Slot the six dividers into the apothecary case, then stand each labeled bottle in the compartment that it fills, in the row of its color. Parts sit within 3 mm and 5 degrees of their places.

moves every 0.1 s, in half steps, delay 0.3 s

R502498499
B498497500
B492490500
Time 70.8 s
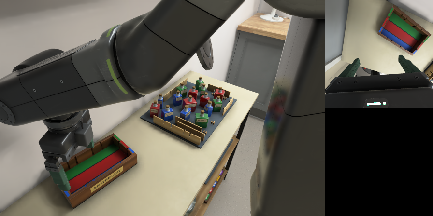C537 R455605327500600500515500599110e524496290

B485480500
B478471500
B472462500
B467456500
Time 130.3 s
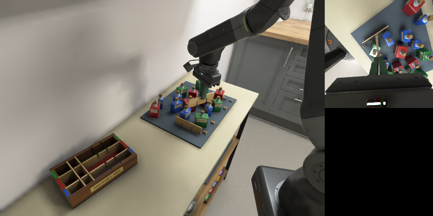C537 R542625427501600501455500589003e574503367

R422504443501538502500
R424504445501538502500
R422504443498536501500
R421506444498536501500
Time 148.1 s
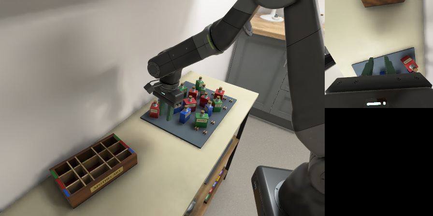C537 R508634408495600496436500577030e555510362

R556492541500570503500
R557492542500570503500
R560492543500570503500
R561492542501570502500
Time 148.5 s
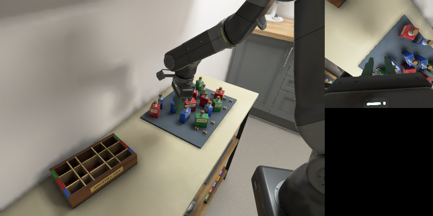C537 R520632418491600499484500599030e562507365

R562492543501570502500
R562492546501570502500
R566492548503570500500
R572492549502570499500
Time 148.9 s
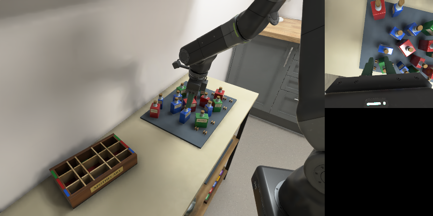C537 R533631427490599504537500593030e569506369

R577494552500570500500
R579498556500566500500
R577502552502558499500
R568508547502548499500
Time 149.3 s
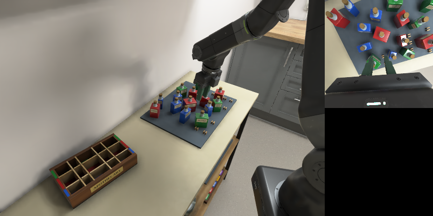C537 R550629440493599510583500556030e576505374

R552514536502534499500
R538520524502522499500
R521520512500512500500
R508516504500504500500
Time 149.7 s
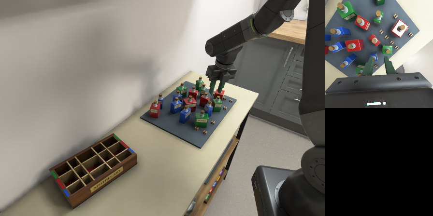C537 R564630450497599511598500521030e580507379

R500508500
R500502497
hold
hold
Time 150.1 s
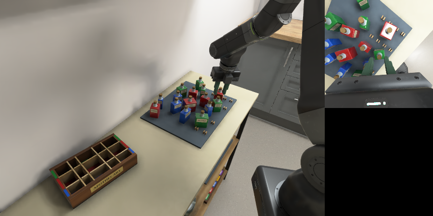C537 R569634454499599511599500510030e581510384

hold
hold
R499498498
R498498497
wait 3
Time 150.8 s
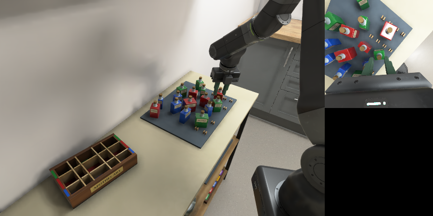C537 R569635454499599512599500510030e581510384

R503510500500498500500
R504524502500494500500
R503532500
R503532498
R500524497
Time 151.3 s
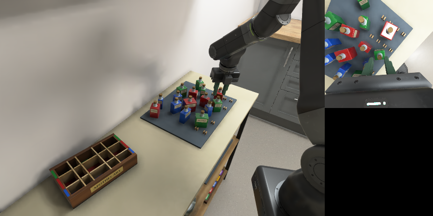C537 R569637454499599512599500512030e580511386

R500516497
hold
R502500499
R502498499500500500470
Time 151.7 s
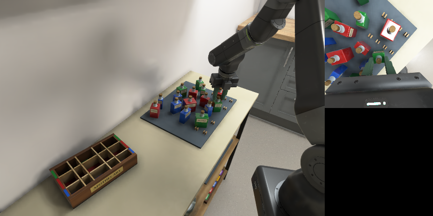C537 R569643454498599512599500513030e579514389

hold
hold
hold
hold
hold
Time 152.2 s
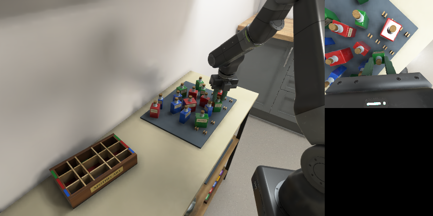C537 R569643454499599511599500513030e579514389

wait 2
R499482498
R499460498
R500434497
R498416494
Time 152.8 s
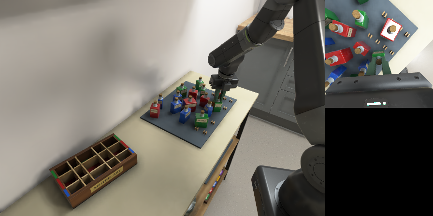C537 R569643454499599511599500513014e579514389

R485408486500498500500
R468414477
R446438461500496500500
R428464447500492500500
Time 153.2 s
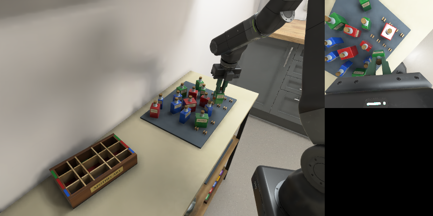C537 R569628453498599512599500513014e582508382

R414486439500492500500
R410496437500490500500
R409500436500490500500
R409500436500488503500
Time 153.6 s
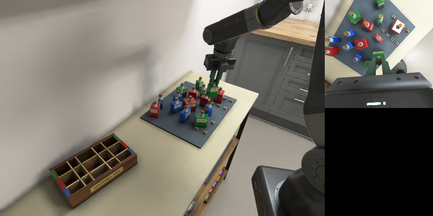C537 R555617444498599512598500517014e581502370

R409500436500488503500
R411500434500488500500
R411500434500486500500
R411498434498486501500
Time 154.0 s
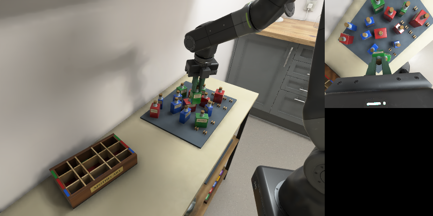C537 R536617431497599512597500525014e575501363

R409498436498486501500
R409500436501486502500
R409500436501484502500
R411500434498484501500
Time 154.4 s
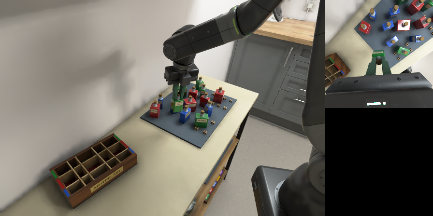C537 R516617417496599511594499535014e568502357

R411500434498486501500
R410500437500486503500
R412500436500484500500
R412498436500484500500
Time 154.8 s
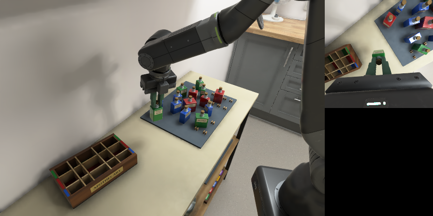C537 R496618403495599511589499545014e559504351

R409498436498486501500
R410500437500488503500
R412500436501488502500
R412500436500486500500
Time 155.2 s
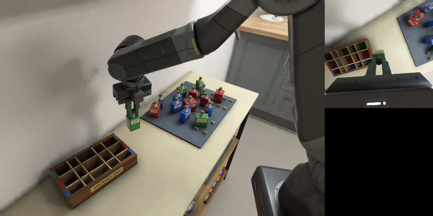C537 R476618389494599510583499555014e549509346

R412500436498486501500
R412502436498488501500
R412504436501490502500
R413506438501492502500
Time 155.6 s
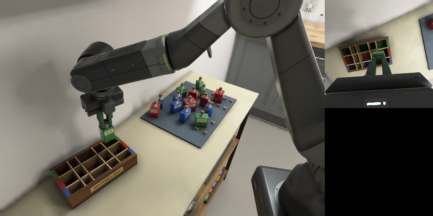C537 R456618375493599510578499563014e538516341

R421510444498492501500
R431514452498494501500
R448520464500496500500
R465524474501496502500
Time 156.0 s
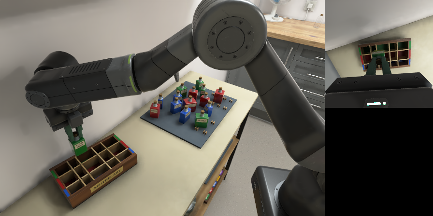C537 R436620361492599509573499568014e526527334

R482524486
R495516494
R503508500
hold
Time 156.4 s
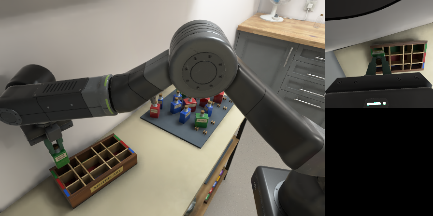C537 R426625354492599509571499571014e517537331

hold
hold
hold
hold
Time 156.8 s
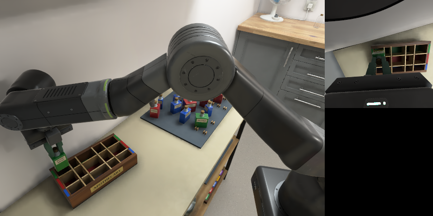C537 R426627354491599509571500571014e516539330

R501496502
R502496503
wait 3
R502514499
R502530499
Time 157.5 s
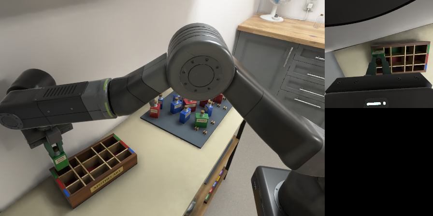C537 R426627354491599509571500571014e516539330

R502542499
R503544500
R503542500
R503536500
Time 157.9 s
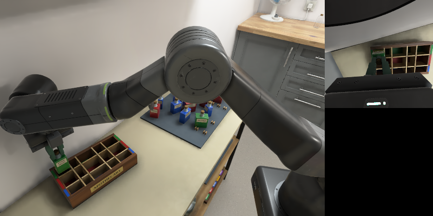C537 R425631354491599509571500571014e516540330

R503526500
R503516500500500500511
hold
R502500499
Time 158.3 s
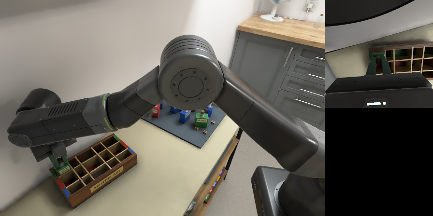C537 R426640354492599509571500571014e513544331

hold
hold
hold
hold
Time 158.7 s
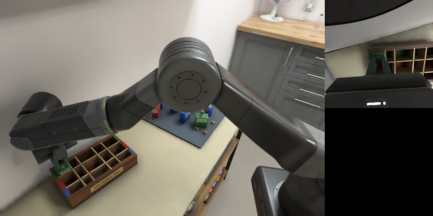C537 R426642354492599509571500571018e513545331

hold
R504482502
R506462505
R523448520498502501500
R544448539500504500500
R562456559500504500500
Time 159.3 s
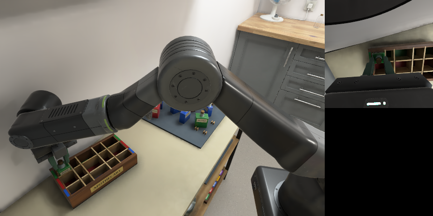C537 R426639354491599509571500571025e513544331

R573468570500506500505
R580480577500508500500
R583486578500508500500
R583492578499510498500
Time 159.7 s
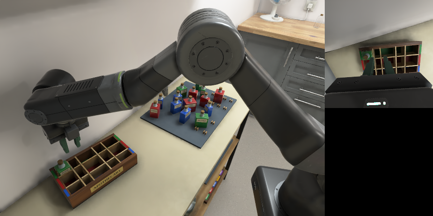C537 R438629366491599509573500568025e523531337

R582494576500510497500
R582498576502510499500
R583498578500510500500
R583498578500512500500
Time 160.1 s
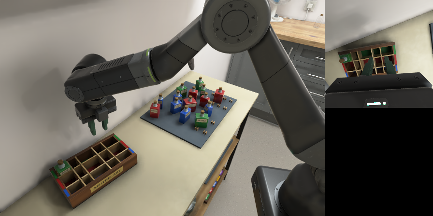C537 R456627383492599509578500563030e532522345

R582498576502512499500
R582496576502512499500
R582498576500512500500
R582498576500512500500
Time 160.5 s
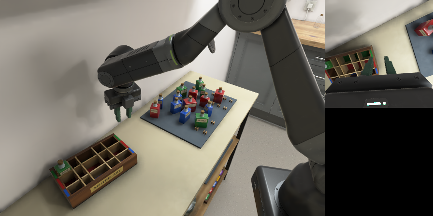C537 R471627398493599510582500557030e539517351

R582498576502512499500
R582498576502512499500
R584498575500512500500
R584498575500512500500
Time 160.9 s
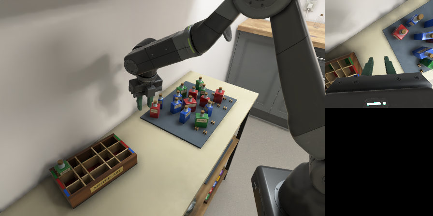C537 R489627415494599510587501550030e547514359

R582496576502512499500
R582498576502512499500
R582498576500512500500
R582498576500512500500
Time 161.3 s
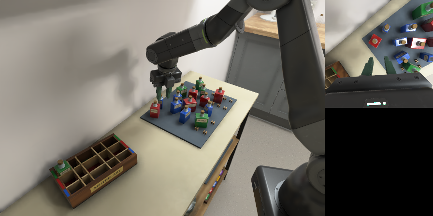C537 R507627432495599511591501542030e555512368

R584498575502510499500
R582498573502510499500
R581498574502510499500
R582502576500508500500
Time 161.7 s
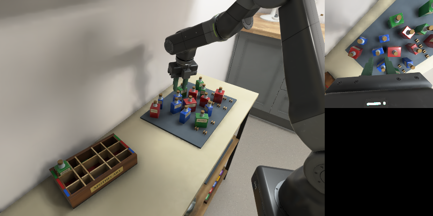C537 R524627449496599511594501533030e562513377

R581506574500508500500
R575510566502508499500
R564514559502506499500
R549518546
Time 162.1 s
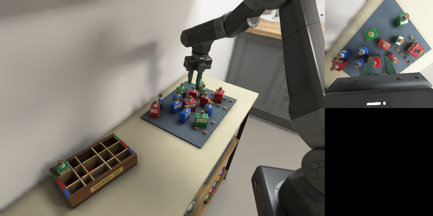C537 R542628466496599511596501527030e568516387

R537524532500502500500
R522522516
R508518504
R502508499
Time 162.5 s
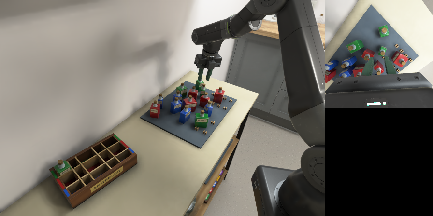C537 R555632479497599511597500523030e574522398

hold
hold
hold
hold
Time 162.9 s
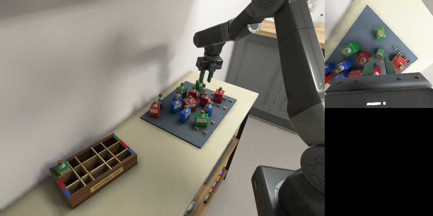C537 R556635480497599511597500523030e574524399

R499498496
hold
R499498496
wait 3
R503510500501494502500
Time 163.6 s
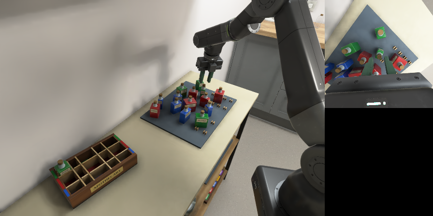C537 R556635480497599511597500523030e574524399

R504522502501488502500
R504530502500490500500
R501530502502494499500
R500524500
R500514497
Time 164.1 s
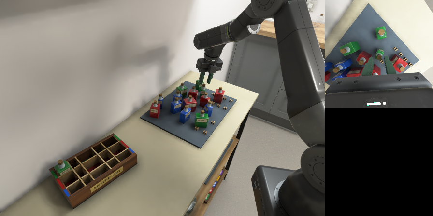C537 R556637480496599511596501527030e574525400

R500506497
hold
hold
R502496499500500500470
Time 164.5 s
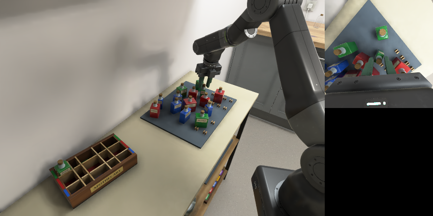C537 R556643480496599512595500530030e573527402

hold
hold
hold
hold
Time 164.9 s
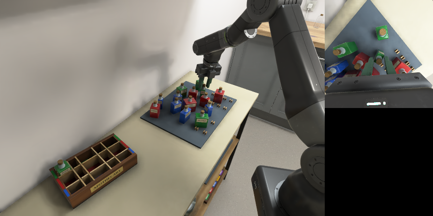C537 R556643480497599512595500530030e573528402

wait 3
R500482497
R500462497
R499436496
R496418491
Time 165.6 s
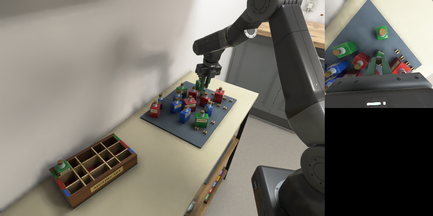C537 R556643480497599512595500530014e573528402

R484408482500498500500
R470412470500496500500
R451436452500492500500
R439462438500490500500
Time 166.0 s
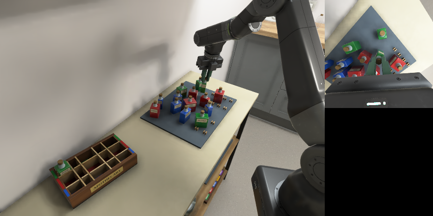C537 R556631480496599512595500530014e575522397

R429484428500488500500
R424494425498486501500
R422500423498484501500
R422500423500482500500
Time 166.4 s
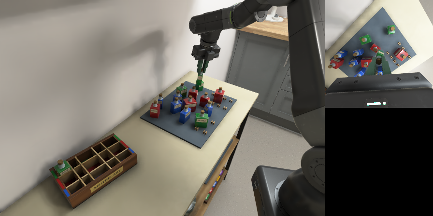C537 R546617470496599512594500535014e573514386

R421500422500480500500
R421500422500480500500
R422498423498480501500
R422498423498478501500
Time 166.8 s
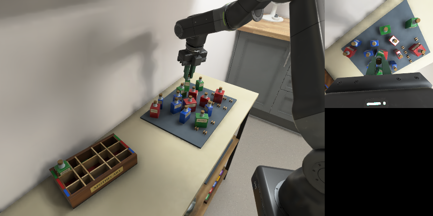C537 R529617454495599511589499546014e568510377

R422500423501478502500
R422500423501478502500
R424498422498478501500
R424500422498478501500
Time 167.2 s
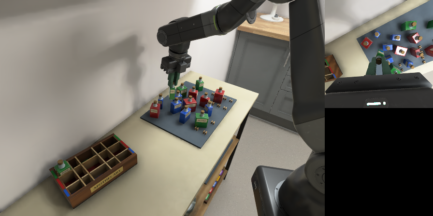C537 R512617437493599510581500559014e561509369

R422500423500478500500
R422498423500476500500
R424498422498476501500
R424500422498478501500
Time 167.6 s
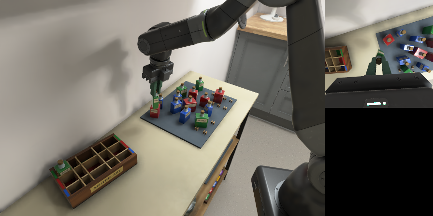C537 R494617421491599509570500572014e555510361

R422500423500478500500
R422498423501480502500
R424500422500480503500
R424500422498480501500
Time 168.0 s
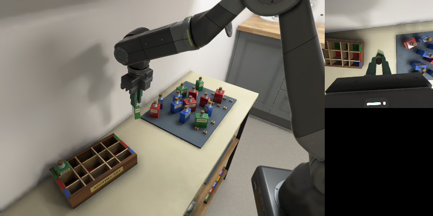C537 R475618402490599507554500584014e545513352

R424502425500482500500
R424502425500482500500
R425504424498484501500
R426506425498486501500
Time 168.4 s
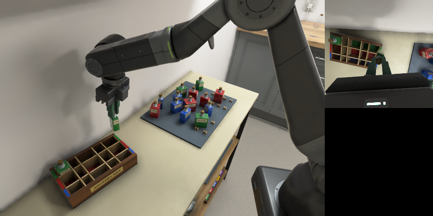C537 R458618385489599505541500591014e536518345

R432510433501488502500
R441516442501490502500
R456520455498492501500
R470524470
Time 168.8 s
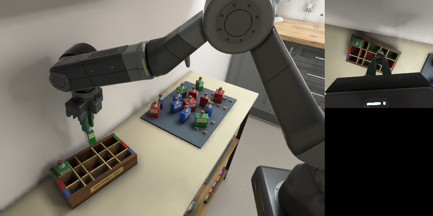C537 R443619371489599504531500595014e529524340

R485522484
R495516494501500502500
R503508500
hold
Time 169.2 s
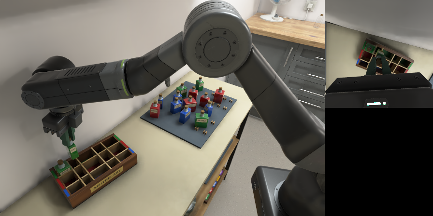C537 R433624361489599503526500597014e522532336

hold
hold
hold
hold
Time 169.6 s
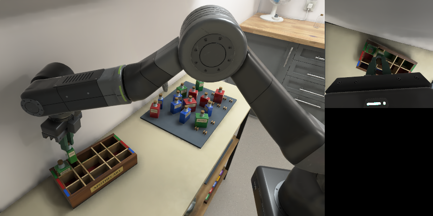C537 R432627360488599503526500597014e521533335

hold
R501498502
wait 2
R503498500
hold
R503506500
R503520500
R503534500
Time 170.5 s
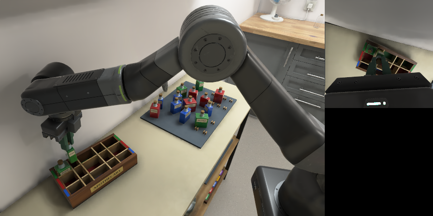C537 R432627361488599503526500597014e521533335

R503544500
R504546499
R504542499
R502530499
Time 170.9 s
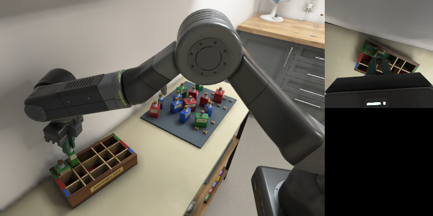C537 R432634361488599503526500597014e519535336

R502520499
R502510499500500500512
hold
R503500500
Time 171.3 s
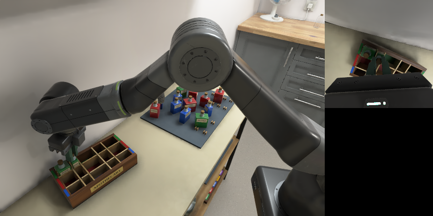C537 R432641361488599503526500597014e517538336

hold
hold
hold
hold
